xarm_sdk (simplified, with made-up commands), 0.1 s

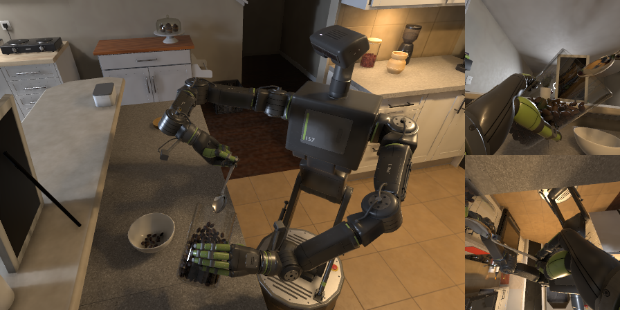R 426 -186 1202, -10 99 1, -38 -3 -92, 0, tips 15 37 124, 24 48 125, 5 48 123, -10 43 56, -22 41 51. L 652 -130 1079, 23 -95 -21, -61 3 -79, 96, tips 19 14 122, 19 -111 120, 3 -109 124, -13 -109 119, -28 -103 103. Camera 1006 161 1727, -69 -42 -60, -52 85 0
right.set_servo_cartesian([425.8, -185.6, 1202.0, -89.4, 22.6, 6.0])
right.set_gripper_position(0)
right.move_thumb(15.4, 37.1, 123.7)
right.move_index(24.0, 48.4, 125.1)
right.move_middle(5.4, 48.0, 122.7)
right.move_ring(-9.8, 42.7, 56.1)
right.move_little(-21.7, 41.4, 50.7)
left.set_servo_cartesian([652.3, -130.1, 1079.0, -105.0, -35.0, -157.5])
left.set_gripper_position(850)
left.move_thumb(18.5, 14.0, 122.5)
left.move_index(19.4, -110.8, 120.4)
left.move_middle(3.4, -109.3, 124.2)
left.move_ring(-12.7, -109.2, 119.2)
left.move_little(-28.2, -102.9, 103.1)

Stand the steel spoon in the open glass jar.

right.set_servo_cartesian([450.7, -180.2, 1180.5, -89.6, 22.0, 5.4])
right.move_thumb(20.4, 66.0, 109.8)
right.move_index(18.1, 31.9, 117.3)
right.move_middle(4.5, 35.4, 114.2)
right.move_ring(-9.9, 42.9, 56.0)
right.move_little(-21.0, 40.6, 51.4)
left.set_servo_cartesian([652.0, -130.1, 1080.8, -104.9, -34.7, -157.6])
left.set_gripper_position(828)
left.move_thumb(17.2, -40.3, 123.9)
left.move_index(20.7, -87.5, 125.9)
left.move_middle(4.4, -93.8, 125.9)
left.move_ring(-12.5, -107.7, 119.7)
left.move_little(-27.5, -101.0, 104.1)
